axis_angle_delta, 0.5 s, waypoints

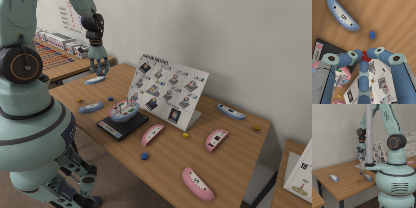R 193 299 192, 0 0 -100, 74 68 0, 10, tips 0 -12 146, 13 7 146, -12 7 146. Base. Camera 349 -565 598, 14 80 -58, 99 -14 4

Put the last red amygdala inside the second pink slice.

position: 0.0 0.0 0.0; gripper: 0.0; thumb: 0.0 0.4 -0.2; index: -0.8 -0.4 -0.4; middle: 0.9 -0.2 -0.4
base: 1.5 -3.4 0.0
